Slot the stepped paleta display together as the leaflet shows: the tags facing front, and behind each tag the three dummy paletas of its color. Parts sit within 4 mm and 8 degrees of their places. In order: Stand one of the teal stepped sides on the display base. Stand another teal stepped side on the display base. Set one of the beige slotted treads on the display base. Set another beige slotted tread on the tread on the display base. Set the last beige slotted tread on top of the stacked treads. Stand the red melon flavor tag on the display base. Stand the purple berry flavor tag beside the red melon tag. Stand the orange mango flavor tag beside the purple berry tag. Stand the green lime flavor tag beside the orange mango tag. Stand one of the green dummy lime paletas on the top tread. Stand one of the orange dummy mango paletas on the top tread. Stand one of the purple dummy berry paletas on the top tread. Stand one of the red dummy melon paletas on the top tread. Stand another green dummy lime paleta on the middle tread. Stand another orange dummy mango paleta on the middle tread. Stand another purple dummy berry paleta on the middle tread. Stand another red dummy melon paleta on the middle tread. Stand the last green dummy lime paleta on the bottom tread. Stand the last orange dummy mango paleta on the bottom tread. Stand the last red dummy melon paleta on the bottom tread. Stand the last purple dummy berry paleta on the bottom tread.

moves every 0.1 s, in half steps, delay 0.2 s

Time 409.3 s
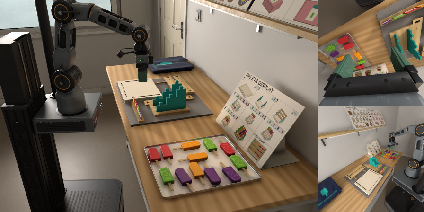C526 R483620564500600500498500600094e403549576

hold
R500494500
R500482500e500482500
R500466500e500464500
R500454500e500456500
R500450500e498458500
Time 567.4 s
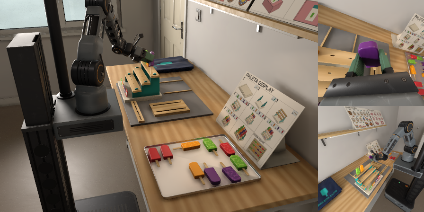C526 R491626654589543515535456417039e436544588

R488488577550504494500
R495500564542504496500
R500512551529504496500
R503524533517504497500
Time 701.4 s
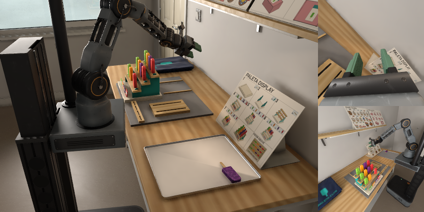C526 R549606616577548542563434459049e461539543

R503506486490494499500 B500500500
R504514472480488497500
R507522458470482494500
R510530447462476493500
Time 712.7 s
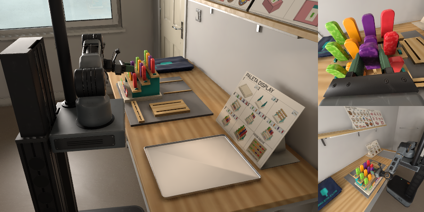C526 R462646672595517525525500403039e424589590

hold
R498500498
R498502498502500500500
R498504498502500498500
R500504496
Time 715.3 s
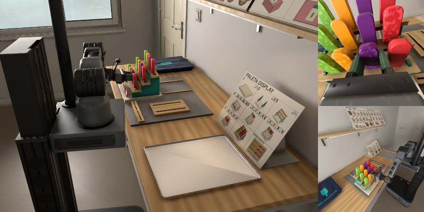C526 R462659671595516525526501403039e424600592

hold
hold
hold
hold
R496498498
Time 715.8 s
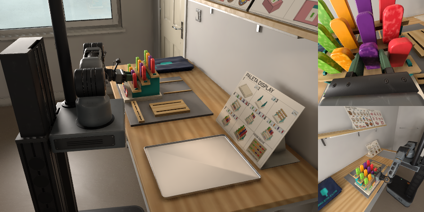C526 R462659671595516525526501403044e424600592

R478494494
R459486489
R439472484
R427462481
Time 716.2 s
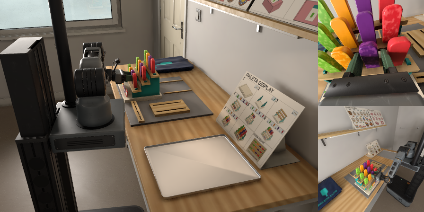C526 R460659671595516525526501403048e423600592

R427458479
R435460481
R449466486
R465478491
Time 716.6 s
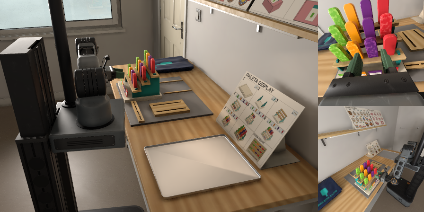C526 R445652666595516526526501403048e415592589

R482490495
R496496498
hold
hold
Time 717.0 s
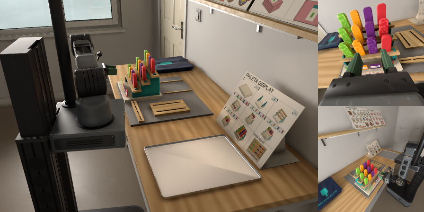C526 R437647664595516526526501403048e411589587

hold
hold
hold
hold
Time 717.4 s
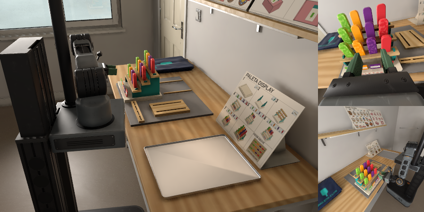C526 R437647664595516525526501403048e411589587

hold
hold
hold
hold
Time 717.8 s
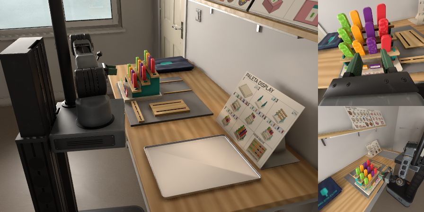C526 R437647664595516525526501403048e411589587

done
